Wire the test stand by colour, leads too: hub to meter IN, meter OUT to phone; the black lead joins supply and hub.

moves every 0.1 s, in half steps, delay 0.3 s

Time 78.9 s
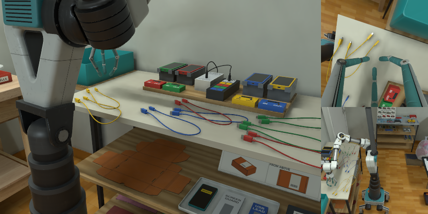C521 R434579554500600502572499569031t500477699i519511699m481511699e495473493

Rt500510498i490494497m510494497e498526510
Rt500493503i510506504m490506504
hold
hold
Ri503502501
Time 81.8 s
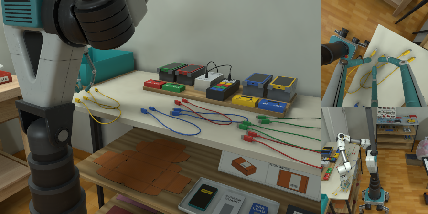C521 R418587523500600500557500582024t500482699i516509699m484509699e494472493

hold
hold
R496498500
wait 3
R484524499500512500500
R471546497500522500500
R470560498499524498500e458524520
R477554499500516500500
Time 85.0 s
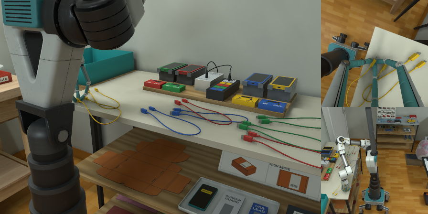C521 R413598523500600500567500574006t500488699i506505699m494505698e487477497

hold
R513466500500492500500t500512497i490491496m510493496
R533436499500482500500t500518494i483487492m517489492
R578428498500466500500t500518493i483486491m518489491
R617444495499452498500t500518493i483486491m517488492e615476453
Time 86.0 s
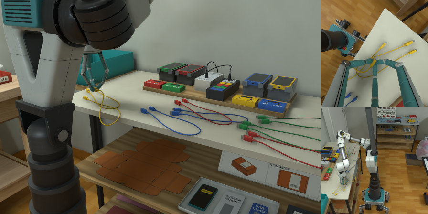C521 R439585523500600500537500593004t500489699i504505698m495505697e512471485

R656480497499442498500e611512406
R655482498499440498500e599516405
R655482498499440498500e590518404
R655480498499442498500e581522404
R656482497499442498500e571526407
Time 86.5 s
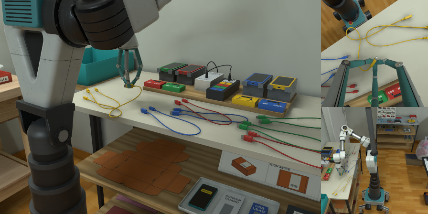C521 R474581521500600500494500600004t500489699i504505698m495505697e538473465

R656482497499442498500e561526409
R656482497499440498500e552526414
R656480497501440497500i484484491e544526420
R654482496501440497500e536528431
R645488496501442497500e530530441
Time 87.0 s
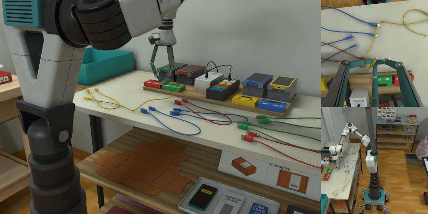C521 R510578520499600500451500587004t500489699i504505698m495505697e553478443

R630500498499444498500e523532458
R589520498499456498500e517530476
R549536499501470497500e511530494
R515532499501484497500e505520502
R503516501
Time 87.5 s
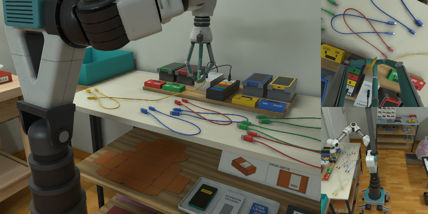C521 R540577519499600500420499560004t500489699i504505698m495505697e559484431

hold
hold
hold
hold
Ri484483491m515487492
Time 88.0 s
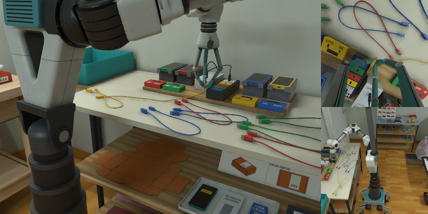C521 R543581519500600500416500554004t500489699i504505698m495505697e560486431

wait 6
R496510500500496500500
R496522500500494500500
R496530500500494500500
R498528501i485483491
R498524501
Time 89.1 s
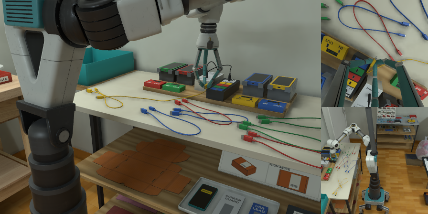C521 R542583519500600500415500553004t500488699i504505698m495505697e560487431

R500526504
R505526509t500519493i485483491m513487494
R506522511m515489493
R505512509
R501504506
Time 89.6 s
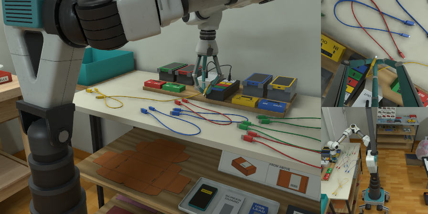C521 R543589519500600500414500551003t500488699i505504699m498504697e561490433

Ri482484490
Rt500518493i479488489
hold
hold
hold
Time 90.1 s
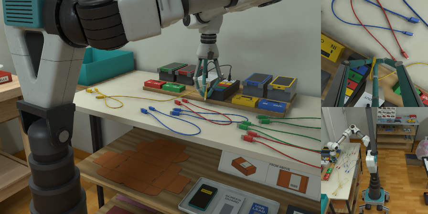C521 R543591520500600500414500551003t500488699i506504699m499505697e561491434

hold
R498492501t500526489i469481482m523482486
R493474495t500531486i463478477m529479481
R490450489t500532486m529478481e498476488
R489420488i462478476e496462479
R497398495501500497500
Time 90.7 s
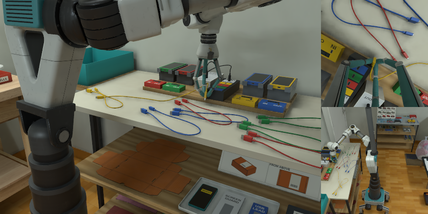C521 R543591520500600500414500551003t500489698i506504699m500506696e561491433

R523392522508500494500
R555396553517502489500
R580410575524502485500e494480501
R593430587527502483500e494488510
R592464585527502483500e498506514
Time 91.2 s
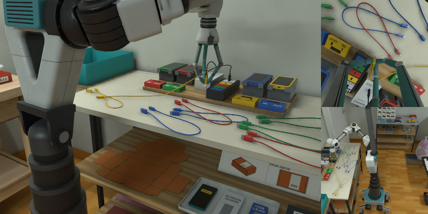C521 R544575520502600502414500551003t500490698i506504699m500506696e560484430

R580500575526504484500e503522514
R553532549520502487500e508532507
R525546523513502491500e509530500
R505538504509500495500e509522491
hold
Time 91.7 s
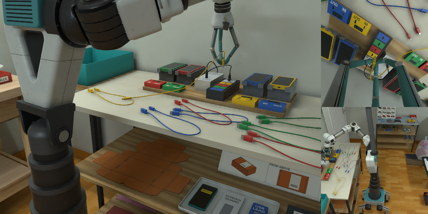C521 R565563540514597521415500553003t500490698i506504699m500506696e559484432

hold
R497498499
hold
hold
hold
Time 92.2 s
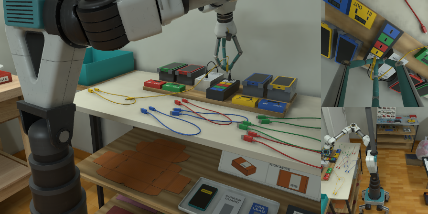C521 R568569542517595526415500553003t500490698i506504699m500506696e560486431

R496512500506514499500
R496528500512524501500
R495540498517532502500
R495540498517530502500
R495536498513522502500
R496530500508514503500
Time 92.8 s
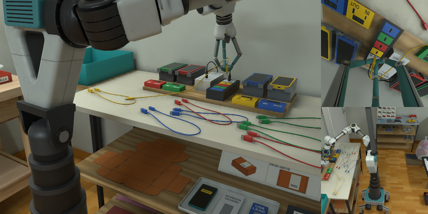C521 R568573542519594528421498561003t500490698i506504699m500506696e561488430

R497518499
R497508499
hold
hold
hold
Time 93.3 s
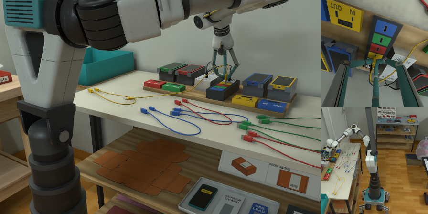C521 R568580542521592533429491570003t500490698i506504699m500506696e562492429

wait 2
R497498499504496495500
R496498497508494494500
R495502496
R496504497505496497500
R497506499
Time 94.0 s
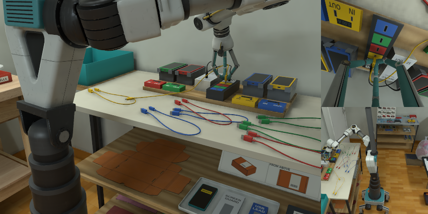C521 R568580542522591534429491569003t500490698i506504699m500506696e562493429

R497506499
hold
R497504499
hold
hold
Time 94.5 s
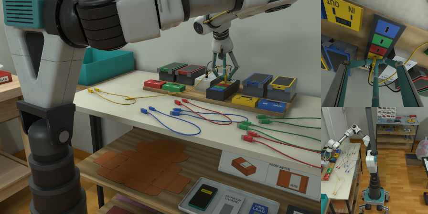C521 R568581542523590538427490567003t500490698i506504699m500506696e563494426

hold
R497506499498502501500
R496508497
R496510497500504500500e499502507
R496510497500504500500
R496510497
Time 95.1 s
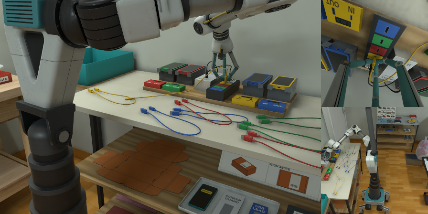C521 R567581542523590537427491568003t500490698i506504699m500506696e563494427

hold
hold
R497510499498502501500
R497512499498504501500
R496516497
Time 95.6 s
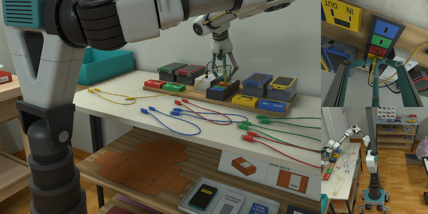C521 R567581542524590537428490569003t500490698i506504699m500506696e563494427

R496516497498504501500
R496516497
hold
hold
R496518497498502501500t500533485i460476475m530477480
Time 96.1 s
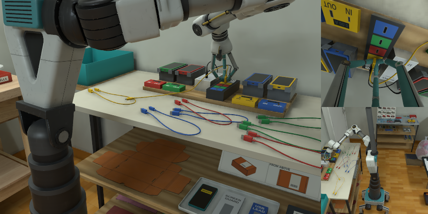C521 R567582542525590537430490571003t500490698i506504699m500506696e563494427

R496520497498504501500t500534484i459475473m532476478
R496522497498504501500m532475478
R496522497498504501500i458475472
hold
hold
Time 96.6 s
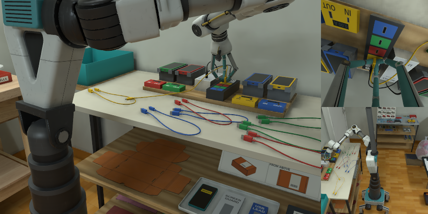C521 R567583542526590536431490572003t500490698i506504699m501506695e563495428

hold
R495518496
hold
R495520496
R495518496
R495510496
R496504497
R496502497
Rt500526489i467480481m525481485
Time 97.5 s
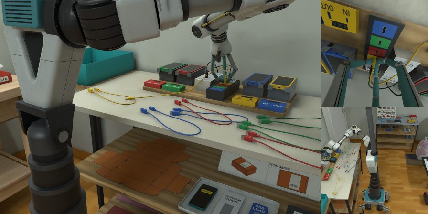C521 R568583542526590536432490573003t500490697i506504699m501506696e563495428

R495502496t500509497i488493495m509493496
R495500496t500499500i500501500m499500500
Rt500499500i501500500m499500500
R496498497i499499500m501499500
R497490499i499499500m500499500
R497478499t500497499i502501499m498500499
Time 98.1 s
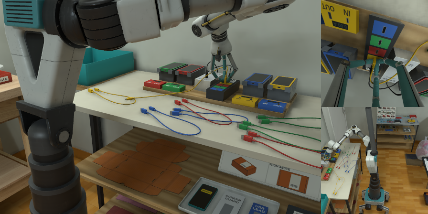C521 R567583542525590536432491573007t500489698i508506700m499508696e563495428

R496460497t500489500i509505499m487503501
R495442496t500494501i504502499m488500502e498474492
R494428492t500493501i507503500m484502502e495468487
R490418489t500492501i508504500m484505502e495464482
R489420488t500494501m491504501
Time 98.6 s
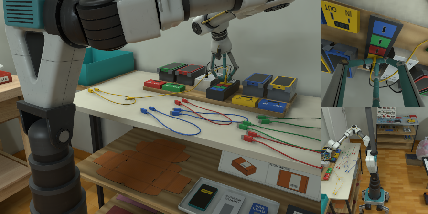C521 R567580542525590535432491573015t500483697i511508699m495509696e563494427

R489428488t500498501
R491452491
Rm501500500
R496492497
hold
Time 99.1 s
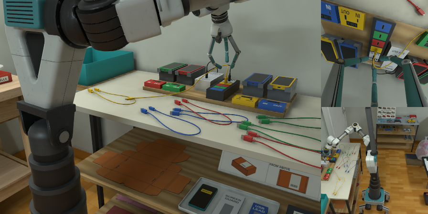C521 R566564540525590536432490573040t500473699i522513699m476513699e562486424

hold
R465498498497506504500t500505500i496497501m503498501
R430498496495510507500i496497501
R389498495493514513500t500506500i496497500m504498500e485478540
R367498493490518515500t500501499m502499499
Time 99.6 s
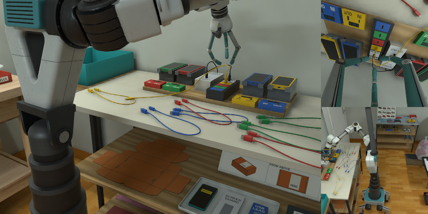C521 R565561539525590535432491573040t500474700i522513699m477513699e561485424

R356502492489520517500t500509497i488493496m511493496
R353510491489520517500t500501500i498499500m501499500
R355520490489520517500t500504499i494497498m505497499e470484568
R355526490488520515500t500496502i505503502m497502502
R358534491486520516500
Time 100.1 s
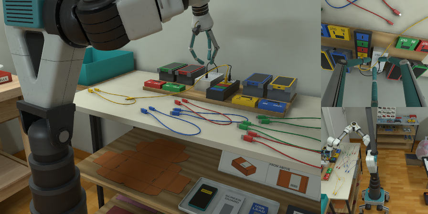C521 R543562538521594528442489580024t500482698i515509699m484509698e558481432

R358538491486520516500
R360542492485520515500e457502581
R360542492487522514500
R359544490487522514500
R362546491487520514500
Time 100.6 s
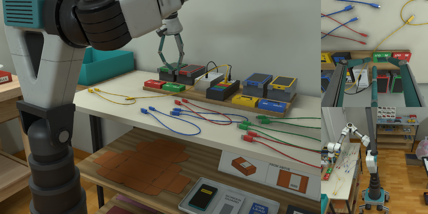C521 R508569536512598515458491590025t500481700i516509700m484509699e549478453

R374546492486518512500e447522575
R391544494488518511500
R420544494490514507500
R450544495494510505500
R477530499
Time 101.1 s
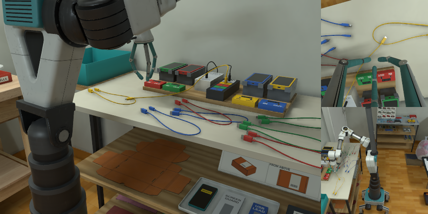C521 R481579534504600505472497596025t500481700i516509700m484509699e539480468

R490514498
hold
hold
hold
hold
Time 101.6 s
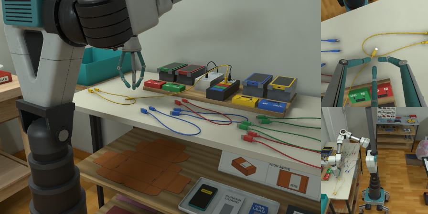C521 R470587534501600500479500598025t500481700i516509700m484509699e534485476

hold
R496504493504522503500t500503499i496498499m503498499
R494508488506544503500t500508498i491495497m508495498
R493514481510568506500t500503499i497498499m502499499e515500485
R492516480513580507500t500498501i503501501m498501501e519500481
R491520478512588510500e523504479
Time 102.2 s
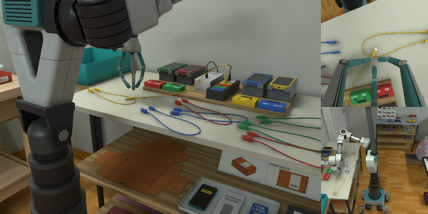C521 R469587533500600501485499599021t500483699i514508699m486508699e534485475

R491516478513590511500e523508479
R488518477511582512500e519518485
R491518482508572511500e523518483
R494524488506554511500
R494528489504538507500
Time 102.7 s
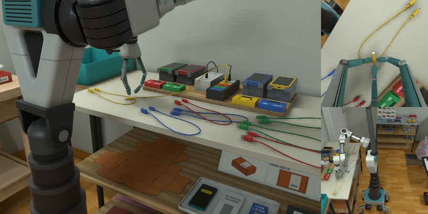C521 R467592529497599512551491586021t500483700i515508699m486508699e539486471

R495526494502520504500
R496520497
R496510502
R497504506497500499500
R496502509492500497500i499500500
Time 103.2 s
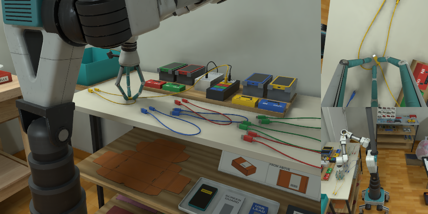C521 R467597527496599516573492568021t500483700i515508699m486508699e541490470

R495502512487500496500
R494502514481500494500
R494502514477500494500t500501500
R493502513481500494500t500505498i494497498m506497498
R494500510489500497500t500508498i491495497m509495497
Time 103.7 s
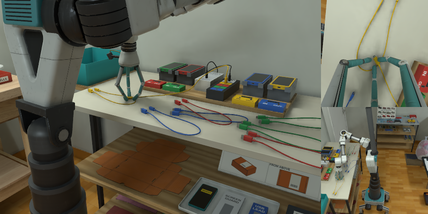C521 R466598529497599511573495568022t500483700i515509699m486508699e539491473

R495498507
R497496506t500502500i497498499m503499500
R497496506t500501500i496498499
R497498506t500502500m503500500
R496498505
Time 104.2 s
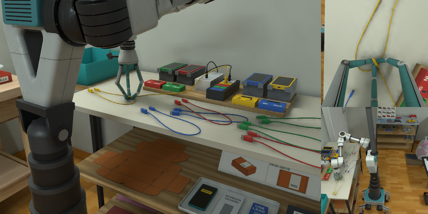C521 R466598531500600500573500569009t500489698i511506698m491504697e533490478

Ri495497499
Rm504499499
Rt500502499
Rt500503499i494497498
hold
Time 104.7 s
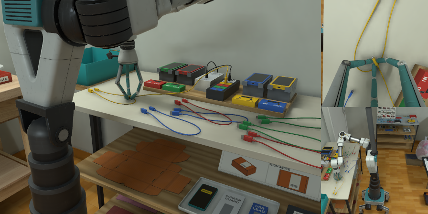C521 R466598532500600500573500569009t500490699i511506699m491504698e532491479

Rt500502500i494496498
R500492500t500503499i492495497m505498498
R510466497500496500500t500507498i487492495m511495496
R524436494500490500500t500509497i485491494m513495495e517464473
R561426484499482498500t500509497i484490493e543458444
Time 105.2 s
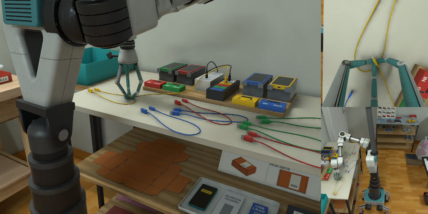C521 R466598532500600501573500569008t500490698i511506699m492503698e532491479

R600432475499474498500i483490493m511498496e565466421
R629444471500470500500i483489493e579480400
R642462464498468501500m512498496e577492397
R646468469497468499500m512499496
R643468468499466498500
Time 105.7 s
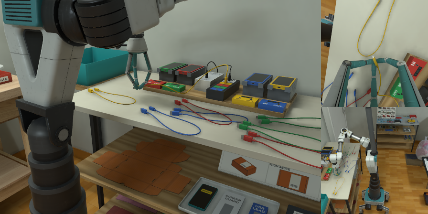C521 R478586529500600501564499577004t500493698i510506699m494501697e539484470

R643470466499466498500
R645470467499466498500e549514400
R645474467499468498500e540512404
R645476467499468498500i484488492m512500496e532510411
R645482467499466498500
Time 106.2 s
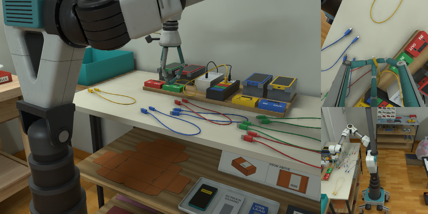C521 R511579521499600500543500590004t500493698i510506699m494501697e554484446

R645488467499466498500
R635500470499468498500i483488492m513501496
R618512472499470498500
R584526479499476498500e509522475
R550534487501484497500
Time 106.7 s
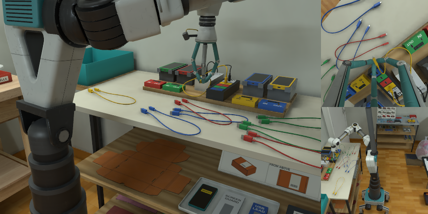C521 R543575513499600500519500598004t500493698i510506699m494501697e561487426

R520528494501492497500
hold
R497502499499498498500t500508497i484491494m511495496
hold
hold
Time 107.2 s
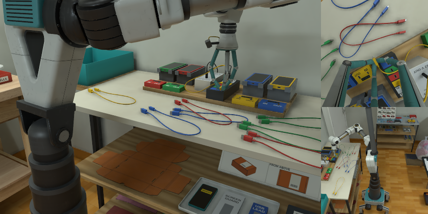C521 R558582509500600500505500600004t500493698i511506699m495502697e564492419

hold
hold
R498510501502500499500
R498522501
R497530499
R497528499i485490493m511497496
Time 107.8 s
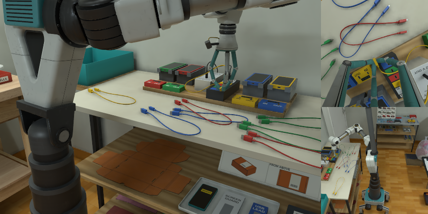C521 R558582509500600499504501600004t500493698i510506699m495501697e564492419

R498526501
R499524503
R503524505t500510496i484488493m514498495
R505520509t500508497i486489494m511500496
hold
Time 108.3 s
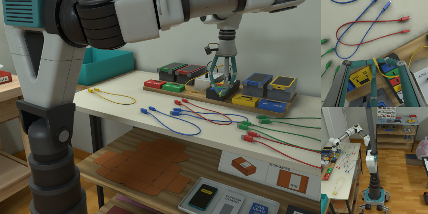C521 R558587509500600500504500600003t500493698i510506699m495500697e564495420

R500502504t500509497i483490493m512499496
Rt500511496i480489491m514498495
Rt500513495i478488490m516497494
Rt500514495i477487490m517497494
hold
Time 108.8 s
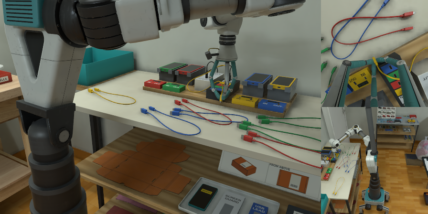C521 R559591511500600500504500600003t500493698i511505699m496500696e564496421

hold
Rt500521490i466481482m526491487
R497496499t500526487i460478477m532487482
R494484492t500527487i459477476m533487482
R490466485t500527487i460477477m532483481
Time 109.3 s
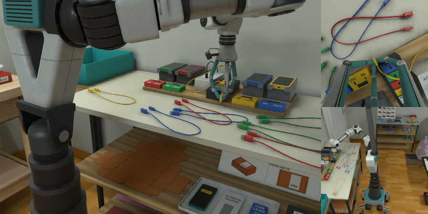C521 R559591511500600500504500600003t500493698i511505699m496500696e564496421

R490438485e500476475
R494420488503500501500t500520491i469481483m525487487e497470477
R513412495511500494500t500517493i472482485m522489489
R537418497522500486500
R564444498533500481500t500518493
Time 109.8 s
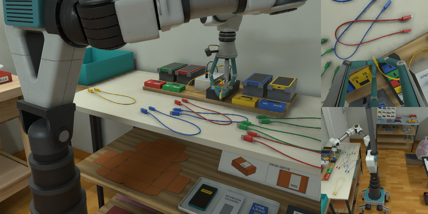C521 R558585509500600500504500600001t500494697i510506699m496500696e564493418

R578474498538500478500
R568504501535500480500
R545518499527500483500
R521516501517500489500
hold
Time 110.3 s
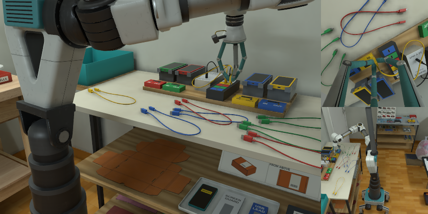C521 R570572509512597520503479598002t500494697i511505699m496500696e565495402

hold
hold
hold
hold
hold
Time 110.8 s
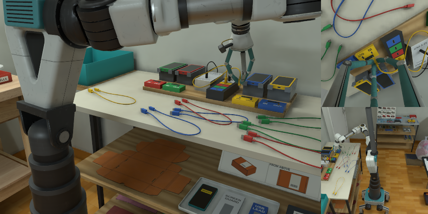C521 R575575510518594529501470595002t500494697i511505699m496500696e565498397

R503514496512498498500
R505528493525496496500
R505540488532494497500
R504540491532494497500
R502536495523496497500
R499530498515498499500
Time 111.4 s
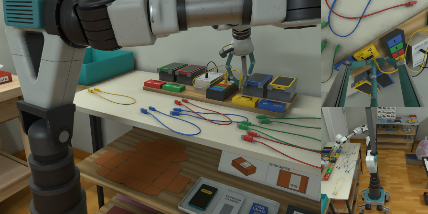C521 R576578510519591537500462592002t500494697i511505699m496500696e564501393

R497516499
R497506499
hold
hold
hold
